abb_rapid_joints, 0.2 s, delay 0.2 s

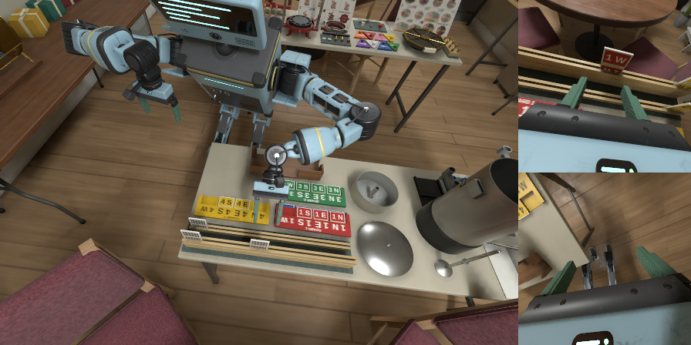R joints 151 38 -88 117 -63 97 -100, 409 -141 243, 0 0 -100, 0 -100 0, 110. L joints 140 60 -113 119 38 -66 87, 618 320 124, 77 16 -61, 20 -98 0, 62. Torso joints 291. Base. Camera 923 343 833, -55 -12 -83, -30 95 6
T_ROB_R: MoveAbsJ [151.0,38.4,-88.2,117.0,-62.9,96.5,-99.5], vmax, fine, tool0;
T_ROB_R: g_MoveTo 110.0;
T_ROB_L: MoveAbsJ [139.8,59.7,-113.1,119.2,38.2,-66.1,86.9], vmax, fine, tool0;
T_ROB_L: g_MoveTo 61.9;
Set_torso [291.4];
Set_base [0.0,0.0,0.0];

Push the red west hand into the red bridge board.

T_ROB_R: MoveAbsJ [150.9,38.5,-88.2,117.0,-63.0,96.5,-99.5], vmax, fine, tool0;
T_ROB_L: MoveAbsJ [134.4,56.0,-112.7,115.5,26.0,-65.1,93.7], vmax, fine, tool0;
